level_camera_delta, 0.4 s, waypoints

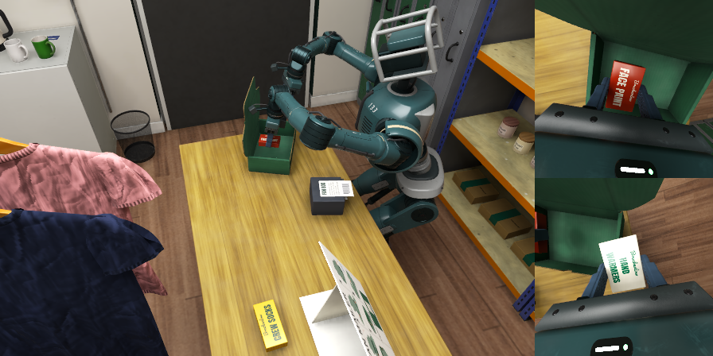R 53 931 1394, -31 95 -6, -22 0 98, 57. L -8 969 1198, -17 98 3, 16 0 99, 48. Base. Camera 1884, -1 70 71, 100 2 0

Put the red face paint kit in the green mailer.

R500500500500500500498 L493503518500500500499 B500500500
